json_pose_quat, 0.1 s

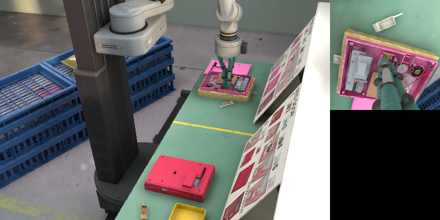R 452 33 804, 0 0 -100, -50 -87 0, 4. Base. Camera 783 -1323 1650, -34 75 -57, 93 36 -7
{"arm": {"position": [0.452, 0.033, 0.804], "rotation": [0.000, 0.966, -0.258, 0.001], "gripper": 0.004}, "base": [0.000, 0.000, 0.000]}

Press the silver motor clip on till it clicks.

{"arm": {"position": [0.452, 0.033, 0.799], "gripper": 0.006}}
